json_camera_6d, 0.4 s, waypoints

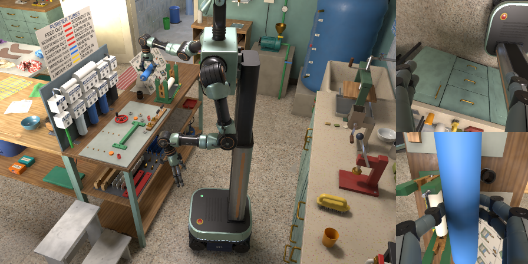R -358 -442 2258, 1 78 62, -97 -14 20, 40, tips 0 -29 145, 12 29 146, -12 28 147. L -83 233 1665, 36 83 42, 12 -49 87, 126, tips 0 75 145, 12 -74 147, -12 -74 147. Base. Camera 1293, -1 -78 -62
{"right": {"position": [-0.358, -0.442, 2.258], "rotation": [-0.243, 0.603, -0.760, -0.970, -0.142, 0.197], "gripper": 0.040, "thumb": [0.000, -0.029, 0.145], "index": [0.012, 0.029, 0.146], "middle": [-0.012, 0.028, 0.147]}, "left": {"position": [-0.083, 0.233, 1.665], "rotation": [-0.925, 0.261, 0.276, 0.121, -0.485, 0.866], "gripper": 0.126, "thumb": [0.000, 0.075, 0.145], "index": [0.012, -0.074, 0.147], "middle": [-0.012, -0.074, 0.147]}, "base": [0.000, 0.000, 0.000]}

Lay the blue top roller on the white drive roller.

{"right": {"position": [-0.249, -0.483, 2.322], "rotation": [-0.243, 0.608, -0.756, -0.970, -0.147, 0.194], "gripper": 0.026, "thumb": [0.000, -0.002, 0.135], "index": [0.012, 0.008, 0.140], "middle": [-0.012, 0.005, 0.140]}, "left": {"position": [-0.082, 0.233, 1.665], "rotation": [-0.926, 0.260, 0.275, 0.121, -0.485, 0.866], "gripper": 0.126, "thumb": [0.000, 0.075, 0.145], "index": [0.012, -0.074, 0.147], "middle": [-0.012, -0.074, 0.147]}, "base": [0.000, 0.000, 0.000]}
